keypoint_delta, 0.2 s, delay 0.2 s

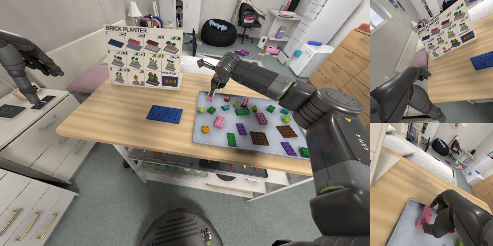R 162 402 561, -10 99 3, 31 0 95, 28, tips 15 17 124, 15 77 125, 6 43 74, -10 40 66, -21 39 60. L -336 185 271, 1 100 0, 20 0 -98, 96, tips 15 12 123, 21 -106 124, 4 -106 125, -13 -107 122, -28 -104 102. Base. Head -11 40. Camera 448, 3 77 64, 100 -4 0

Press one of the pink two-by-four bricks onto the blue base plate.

R500510500498499495501499504t500500500i500500500m500500500r500500500l500500500 L500500500 B500500500 E501500
